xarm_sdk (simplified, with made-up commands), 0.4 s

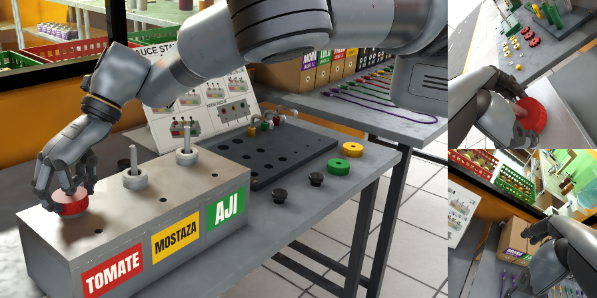R 432 -396 466, -1 0 -100, 90 -43 -1, 96, tips 17 -13 122, 29 106 123, 6 107 125, -18 107 121. L 496 532 154, 1 2 -100, -8 -100 -2, 49, tips 16 -13 123, 26 -78 124, 6 -77 124, -13 -42 58. Base. Camera -67 907 543, 51 -74 -43, -82 -58 3
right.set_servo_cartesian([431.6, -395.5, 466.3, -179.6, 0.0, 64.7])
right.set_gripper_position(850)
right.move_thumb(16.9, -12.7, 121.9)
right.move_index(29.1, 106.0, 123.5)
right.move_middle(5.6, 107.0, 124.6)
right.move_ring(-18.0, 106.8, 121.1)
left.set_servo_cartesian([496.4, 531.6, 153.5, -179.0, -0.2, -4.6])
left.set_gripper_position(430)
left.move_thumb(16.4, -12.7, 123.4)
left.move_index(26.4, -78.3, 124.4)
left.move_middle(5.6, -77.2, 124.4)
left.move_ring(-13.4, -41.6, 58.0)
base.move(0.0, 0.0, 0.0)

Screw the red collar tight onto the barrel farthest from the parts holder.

right.set_servo_cartesian([432.0, -396.1, 466.1, -179.6, 0.0, 64.7])
left.set_servo_cartesian([496.9, 531.8, 154.4, -178.9, -0.3, -53.7])
left.set_gripper_position(299)
left.move_thumb(17.7, -28.4, 121.5)
left.move_index(25.4, -68.6, 122.7)
left.move_middle(5.6, -68.5, 122.3)
left.move_ring(-13.3, -42.1, 57.0)
